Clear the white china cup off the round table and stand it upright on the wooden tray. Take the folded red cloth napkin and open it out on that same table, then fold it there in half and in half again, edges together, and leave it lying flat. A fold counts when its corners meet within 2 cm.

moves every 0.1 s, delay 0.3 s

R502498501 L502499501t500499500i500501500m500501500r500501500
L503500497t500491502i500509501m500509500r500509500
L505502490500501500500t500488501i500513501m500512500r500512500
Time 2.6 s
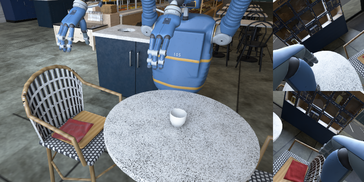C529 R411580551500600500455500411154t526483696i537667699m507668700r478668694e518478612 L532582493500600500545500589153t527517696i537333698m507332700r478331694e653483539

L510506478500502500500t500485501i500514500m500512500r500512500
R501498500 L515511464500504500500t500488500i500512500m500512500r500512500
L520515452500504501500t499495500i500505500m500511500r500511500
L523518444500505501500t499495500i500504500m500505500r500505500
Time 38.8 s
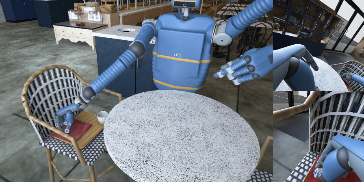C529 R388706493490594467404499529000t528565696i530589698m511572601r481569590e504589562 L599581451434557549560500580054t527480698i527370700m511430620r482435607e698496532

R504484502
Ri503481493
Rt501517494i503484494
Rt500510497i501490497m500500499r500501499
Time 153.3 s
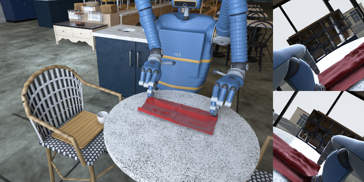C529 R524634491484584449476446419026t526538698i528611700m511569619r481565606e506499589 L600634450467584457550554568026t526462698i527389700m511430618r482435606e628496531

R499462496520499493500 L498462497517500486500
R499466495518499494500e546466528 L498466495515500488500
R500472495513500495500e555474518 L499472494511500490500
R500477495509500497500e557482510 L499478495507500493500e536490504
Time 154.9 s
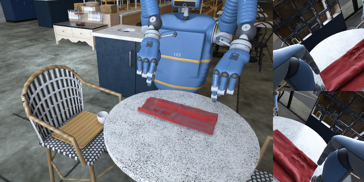C529 R523611490499600495471495404026t526539698i527611700m511570620r481565606e516478612 L600611450496600496560506580026t526462698i528389700m511430620r482435607e649474554

L500498501
hold
R499500502
L500498502
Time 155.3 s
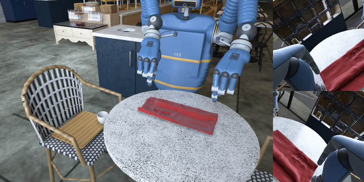C529 R524611490499600495471495404026t526539698i527611700m511570620r481565606e517478612 L600611450496600496559506580026t526462698i528389700m511430620r482435607e649474554

hold
hold
hold
R499505497501502500500t500507500i501494500 L497504498500500499500t500492500i500506500
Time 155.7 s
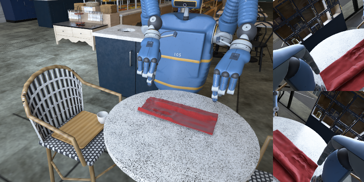C529 R523611490499600495471495404026t526539698i527611700m511570620r481565606e517478612 L600611450496600496559506580026t526462698i528389700m511430620r482435607e650474554

R498515492502506499500t500501500i500499500 L493510493501499499500t500490500e482511484
R496530483504511499500t501508499i501492499m500500497r500500497 L487521486502498498500t500495500i501506500e470519475
R495543477505515498500t500503500i500496500m499500500r500500501 L482531479503496497500t500496500i501506500e459526468
R495549476504516498500r500500501 L479539474504495497500t500499499i500504499m500500499r500500499
R496549480503514498500t499501501i500498501 L478542474504495497500t501492498i501509498m500500496r500500496
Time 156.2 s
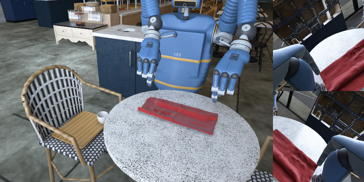C529 R523612490499600496469495405020t527543698i528608700m511570620r481565606e517479610 L599612449496600496559506580018t527455698i528393700m511430620r482435607e648475553

R498545488501509499500t499503500i500497500m500501501 L483542480t500499500i500502500m500499500r500501500
R500538495t501507498i501493498m500501499r500500498 L488539488t500496499i501505499m500500498r500500498e493530464
R500528500t500502500i500498500m500501500r500500501e515519479 L495533495t499502501i499497501m500500502r500500502e513523466
R501519501t500504499i500495499m500500498r500500499e506515484 L498527498498499500500t499502501m500500502e523518469
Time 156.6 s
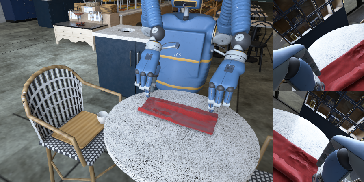C529 R522627482501600502454502411015t527546698i528604700m510569619r481565606e520489596 L594624441500600501556499583009t527451697i529400699m511430618r482435605e633483544

R500513501t501509498i501491498m500499495r500500495e498513487 L499519500e523514474
R499510501t500498501i500502501m500500501r500500501e492512489 L499513501e519512479
Rr500500502e491511491 L500509501e514511483
Rt499494502 L500507502e509510486
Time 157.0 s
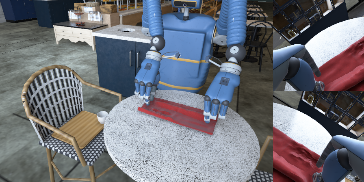C529 R522638481502600502451503413009t527550697i529599699m510570619r481565606e525495590 L591636438501600502554498584009t527450698i529400700m511430619r482435606e632490535

Rr500500501 L500504502e504509489
Le499508492
R500499502
hold
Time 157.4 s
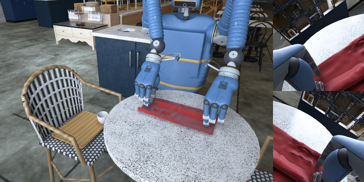C529 R522641481502600502451502413011t527549698i529601700m511570619r481565606e524496589 L591640438501600501554498584011t526451698i528399700m511430620r482435606e639492531

hold
hold
hold
hold
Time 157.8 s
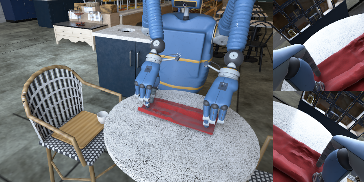C529 R522641481501600502451502413011t526549698i529601700m511570619r481565607e524496589 L591641438501600501554498584011t526451698i528399700m511430620r482435606e641492530

R500498501
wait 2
R500499502499500501500e497506495 L500500502499500501500
R500500502498500501500e499506495 L500501502
Re499506495
R501500502 L501499502499500501500
hold
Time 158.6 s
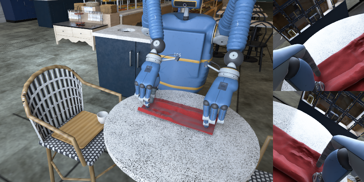C529 R522641481501600501451502413011t526549698i529601700m511570619r481565607e525496589 L590641438501600501554499584011t526451698i528399700m511430620r482435606e642492529

hold
hold
hold
Ri499500500
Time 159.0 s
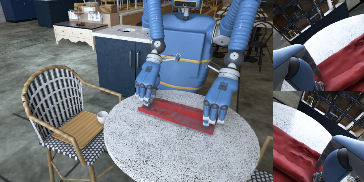C529 R522641481500600500451500413011t526549698i529601700m511570619r481565607e526496589 L591641438500600500554500584011t526451698i528399700m511430620r482435606e649493527

Ri499499499
L500500502
hold
Ri500501500
hold
Rt500499499
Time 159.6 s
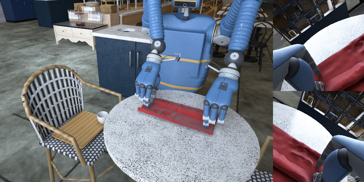C529 R522641481500600500451500413010t526549698i529600700m511570620r481565607e526496589 L591641438500600500554500584011t526451698i528399700m511430620r482435606e650493527

hold
hold
hold
R500499502t500498500i499503500e490506495 L501499503t500509500i499492500
R501499503t500489501i498512501e486506495 L502499504t501519500i498484500
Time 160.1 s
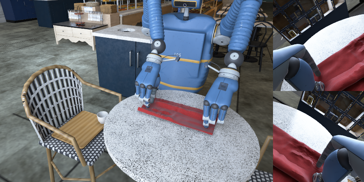C529 R522641481501600500451501413011t526548697i529601700m511570620r481565607e526496589 L591641438500600500554500584011t526451698i528399700m511430620r482435606e650494527

R501499505t500479501i498521501e482506495 L502499505t501530499i499480500
R501498505t500479500i498521500e481506496 L503499505t501528498i499480499
R501499505t500486500i499518499 L502499506t500512499i499488499
R502499505i499511499 L502499506t499498501i499496500
R502498505501500500500i500502500 L502498506t499496501i500501500
